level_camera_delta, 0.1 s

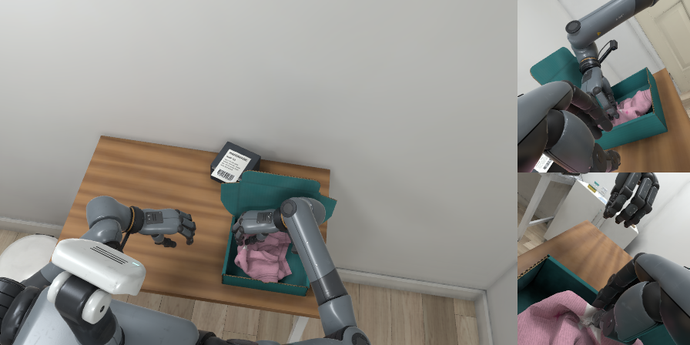R 58 1249 676, -24 97 3, -96 -24 12, 0, tips 18 41 122, 24 56 125, 6 57 124, -13 50 121. L -111 1171 627, 33 94 7, -91 34 -22, 25, tips 17 -26 124, 25 -67 125, 6 -68 125, -14 -68 121. Base. Camera 1323, 6 81 59, 100 -8 0

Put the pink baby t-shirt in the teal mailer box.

R502512500501500504500t503523489i499483493m500492496r500501500 L500500500500500500501t500500500i501499500m500500500r500500500 B500500500
